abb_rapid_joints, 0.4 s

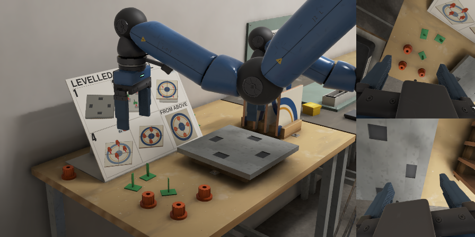R joints -1 -2 115 0 -112 1, 409 -212 132, 0 0 -100, 0 -100 0, 94. L joints -3 32 81 0 -114 3, 610 189 215, 0 0 -100, 0 -100 0, 94. Torso joints 818. Base. Camera 100 1057 579, 39 -86 -34, -91 -41 0
T_ROB_R: MoveAbsJ [-0.6,-2.5,115.0,-0.1,-112.4,0.6], vmax, fine, tool0;
T_ROB_R: g_MoveTo 94.0;
T_ROB_L: MoveAbsJ [-2.9,32.3,81.4,0.0,-113.7,2.9], vmax, fine, tool0;
T_ROB_L: g_MoveTo 94.0;
Set_torso [818.0];
Set_base [0.0,0.0,0.0];

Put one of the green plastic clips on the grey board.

T_ROB_R: MoveAbsJ [-0.5,-2.7,115.3,0.0,-112.4,0.5], vmax, fine, tool0;
T_ROB_L: MoveAbsJ [-3.0,32.0,82.0,0.0,-113.9,3.0], vmax, fine, tool0;
Set_base [47.1,1.0,0.9];
